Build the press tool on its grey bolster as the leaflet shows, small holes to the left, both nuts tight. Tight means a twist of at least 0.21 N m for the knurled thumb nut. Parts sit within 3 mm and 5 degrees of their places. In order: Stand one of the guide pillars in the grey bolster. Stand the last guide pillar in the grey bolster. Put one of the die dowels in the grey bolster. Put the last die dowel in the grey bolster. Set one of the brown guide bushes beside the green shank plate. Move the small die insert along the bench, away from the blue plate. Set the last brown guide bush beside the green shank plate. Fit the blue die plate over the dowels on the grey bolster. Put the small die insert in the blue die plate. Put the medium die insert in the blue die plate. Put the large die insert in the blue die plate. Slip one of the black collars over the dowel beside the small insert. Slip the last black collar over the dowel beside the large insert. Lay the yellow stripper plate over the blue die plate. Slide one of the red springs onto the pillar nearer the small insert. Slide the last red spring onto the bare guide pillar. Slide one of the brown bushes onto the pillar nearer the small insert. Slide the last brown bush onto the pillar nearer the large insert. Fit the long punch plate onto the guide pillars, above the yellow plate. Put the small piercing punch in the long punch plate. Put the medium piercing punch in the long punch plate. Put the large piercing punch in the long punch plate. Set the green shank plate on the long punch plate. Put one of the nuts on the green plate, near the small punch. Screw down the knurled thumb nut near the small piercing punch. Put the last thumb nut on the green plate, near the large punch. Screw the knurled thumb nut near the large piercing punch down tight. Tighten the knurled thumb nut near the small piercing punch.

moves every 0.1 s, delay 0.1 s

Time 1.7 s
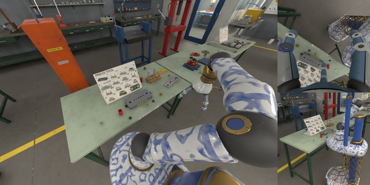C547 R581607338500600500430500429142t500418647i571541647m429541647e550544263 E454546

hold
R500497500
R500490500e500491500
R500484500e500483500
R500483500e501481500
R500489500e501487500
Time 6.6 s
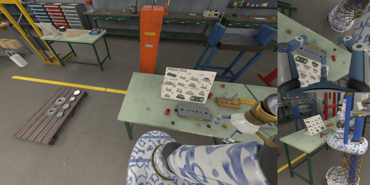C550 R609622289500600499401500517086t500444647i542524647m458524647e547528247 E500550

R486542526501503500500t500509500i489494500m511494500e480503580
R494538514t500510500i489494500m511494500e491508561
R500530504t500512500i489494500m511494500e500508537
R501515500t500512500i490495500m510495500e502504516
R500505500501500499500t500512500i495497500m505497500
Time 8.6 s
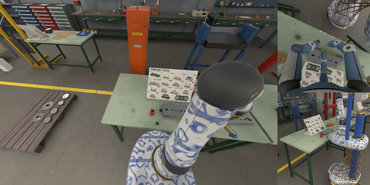C550 R602642300500600500402500521031t500476647i520512647m480512647e541530281 E500550

B503442483
B503443484
B503445485
B502449485
B502453486
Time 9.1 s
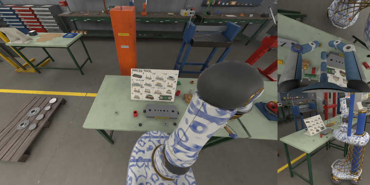C550 R602642300500600500402500521031t500476647i520512647m480512647e540530281 E500550

B502457488
B502463490
B502470491
B502477493
B501485496
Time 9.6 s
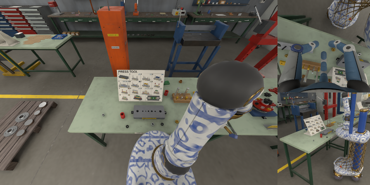C550 R602642300500600500402500521031t500476647i520512647m480512647e540530281 E500550

B500493498
hold
hold
hold
hold
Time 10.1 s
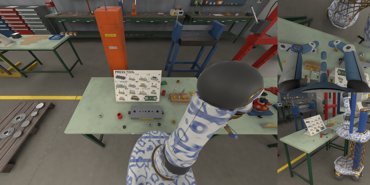C550 R602642300500600500402500521031t500476647i520512647m480512647e541530281 E500550

hold
R499492504
R498484510500501500500
R494486526500502500500
R490493541500503500500
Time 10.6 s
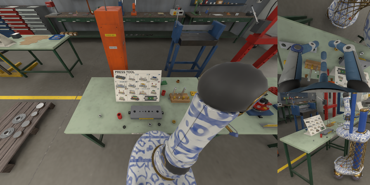C550 R602639302500600500402500521031t500476647i520512647m480512647e540529278 E500550

R488498551500503500500e489509531
R488500553500503500500
R488500554500503500500
R488500554501503500500
R488500553501504501500e491516531
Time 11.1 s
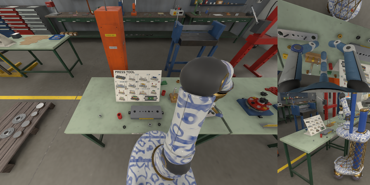C550 R597637324501600499403501526031t500476647i520512647m480512647e535534293 E500550

R488500553501504501500e491518531
R488500554501503500500e492519530
R488500554501503500500e494520528
R487500554501504500500e496522527
R488501554501504500500e498523527
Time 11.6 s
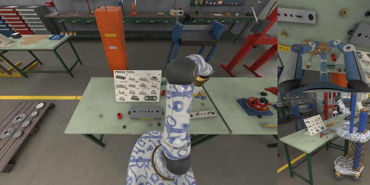C550 R590637353500600499405501532031t500476647i520512647m480512647e530544309 E500550

R488500554502503500500e500525527
R488500553502503500500
R489502552501504500500
R490504548501503500500
R494511534501502500500
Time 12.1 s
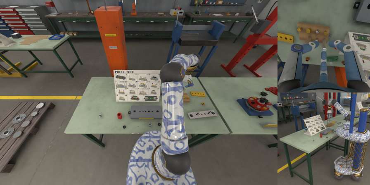C550 R583638384500600499408501539031t500476647i520512647m480512647e531558324 E500550

R497515517
R500511506
R500504502
hold
hold
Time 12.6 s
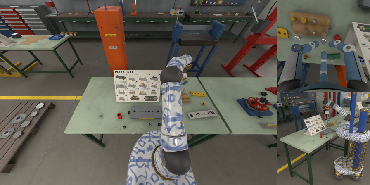C550 R581643393500600499409501540031t500476647i520512647m480512647e533565329 E500550

hold
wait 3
R501506499
R502513498
R501519498e498506504
R500520499e497508505
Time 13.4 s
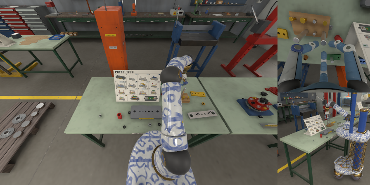C550 R581645393500600500409500540031t500476647i520512647m480512647e533566329 E500550

R500517500e498506504
R500511500e499504503
R501506499
hold
hold
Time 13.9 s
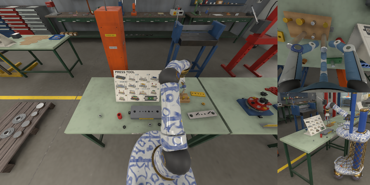C550 R581653392500600499409501540031t500476647i520512647m480512647e532569331 E500550

hold
Rt500506500i495497500m505497500
Rt500511500i490494500m510494500
Rt500512500i489494500m511494500
Rt500506497i491495496m509495496
Rt500513492i482490488m518490488
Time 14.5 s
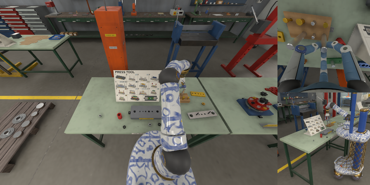C550 R581653392500600500409501540017t500484647i514508648m486508648e532569331 E500550

Rt500520487i474484479m527484479
R500494500t500522487i473485479m527484479
R500485500
R499475499
R497466498i474485481
